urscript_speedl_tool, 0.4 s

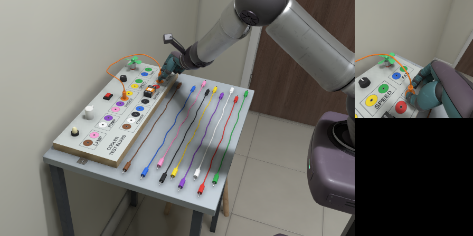R -8 663 1089, -54 84 8, 6 -5 100, 5, tips 16 33 123, 16 60 126, 7 45 63, -10 43 56, -22 41 51. Base. Camera 1534, 4 61 79, 100 -7 0

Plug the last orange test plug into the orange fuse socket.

speedl(in_tool([0.020, 0.005, -0.026, 0.10, -0.73, 0.06]), a=5)
rq_move(239)
set_thumb([-0.003, -0.004, 0.002])
set_index([-0.002, 0.005, 0.000])
set_middle([-0.002, -0.004, 0.020])
set_ring([0.000, -0.006, 0.020])
set_little([0.002, -0.006, 0.016])
set_base([0.000, 0.000, 0.000])
